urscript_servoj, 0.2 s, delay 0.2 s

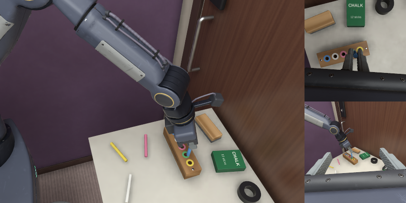R joints 51 -1 -1 115 67 86 50, 382 -319 1144, 66 74 -15, 75 -67 1, 110. L joints -27 51 -3 82 -30 35 25, 588 -18 915, 36 -12 -93, -33 -94 0, 9. Torso joints 506. Camera 318 -329 1490, 28 62 -74, 94 -34 7
servoj([0.8902, -0.0088, -0.0173, 2.0032, 1.1626, 1.5015, 0.8799]) # right
rq_move(0) # right
servoj([-0.4629, 0.8960, -0.0606, 1.4375, -0.5237, 0.6177, 0.4324]) # left
rq_move(235) # left
set_torso([0.506])

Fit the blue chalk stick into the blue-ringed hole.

servoj([-0.3236, 0.7935, -0.0448, 1.5419, -0.5215, 0.5686, 0.3067]) # left
rq_move(242) # left
